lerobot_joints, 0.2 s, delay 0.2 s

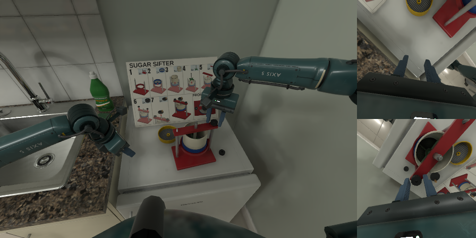R joints 95 43 -100 95 -87 83 -93, 491 -202 1042, 0 0 -100, 57 82 0, 34. L joints 63 45 -76 109 -112 71 8, 462 121 974, 20 -28 -94, -81 -59 0, 42. Torso joints 495. Base. Head -8 43. Camera 111 -12 1428, 72 -11 -68, -15 -99 0
{"right_j1.pos": 94.8, "right_j2.pos": 42.6, "right_j3.pos": -100.2, "right_j4.pos": 95.0, "right_j5.pos": -87.2, "right_j6.pos": 82.7, "right_j7.pos": -93.1, "right_grip.pos": 31, "left_j1.pos": 63.5, "left_j2.pos": 45.0, "left_j3.pos": -76.0, "left_j4.pos": 109.0, "left_j5.pos": -111.7, "left_j6.pos": 71.2, "left_j7.pos": 7.8, "left_grip.pos": 39, "t1.pos": 494.8, "forward.pos": 0.0, "left.pos": 0.0, "turn_left.pos": 0.0, "pan.pos": -8.5, "tilt.pos": 43.0}

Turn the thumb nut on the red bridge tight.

{"right_j1.pos": 94.7, "right_j2.pos": 42.5, "right_j3.pos": -100.1, "right_j4.pos": 95.0, "right_j5.pos": -87.2, "right_j6.pos": 82.8, "right_j7.pos": -81.2, "right_grip.pos": 21, "left_j1.pos": 63.5, "left_j2.pos": 45.0, "left_j3.pos": -75.9, "left_j4.pos": 109.0, "left_j5.pos": -111.7, "left_j6.pos": 71.2, "left_j7.pos": 7.8, "left_grip.pos": 39, "t1.pos": 494.8, "forward.pos": -0.1, "left.pos": 0.1, "turn_left.pos": 0.0, "pan.pos": -8.5, "tilt.pos": 43.0}
